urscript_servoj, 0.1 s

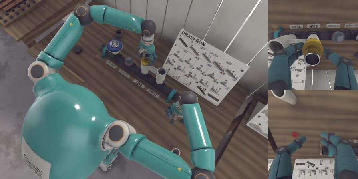R joints 132 115 -98 133 103 -85 -48, 363 -359 164, 1 1 -100, -4 100 1, 40, tips 0 -29 145, 12 28 147, -12 28 147. L joints 142 35 -95 77 -62 82 154, 526 -42 217, 0 -2 -100, 7 100 -2, 46, tips 0 32 145, 12 -32 146, -12 -31 146. Torso joints 354. Base. Camera -20 -383 1101, 36 28 -89, 62 -78 1
servoj([2.3086, 2.0089, -1.7127, 2.3222, 1.8059, -1.4755, -0.8463]) # right
rq_move(175) # right
set_thumb([0.000, -0.029, 0.145]) # right
set_index([0.012, 0.028, 0.147]) # right
set_middle([-0.012, 0.028, 0.147]) # right
servoj([2.4808, 0.6170, -1.6618, 1.3499, -1.0847, 1.4352, 2.6803]) # left
rq_move(161) # left
set_thumb([0.000, 0.032, 0.145]) # left
set_index([0.012, -0.032, 0.146]) # left
set_middle([-0.012, -0.031, 0.146]) # left
set_torso([0.354])
set_base([0.000, 0.000, 0.0000])

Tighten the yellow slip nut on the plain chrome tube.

rq_move(174) # right
set_middle([-0.012, 0.029, 0.147]) # right
servoj([2.4557, 0.6169, -1.6223, 1.3441, -1.1109, 1.4621, 2.4175]) # left
rq_move(191) # left
set_thumb([0.000, 0.004, 0.136]) # left
set_index([0.012, -0.010, 0.141]) # left
set_middle([-0.012, -0.011, 0.141]) # left
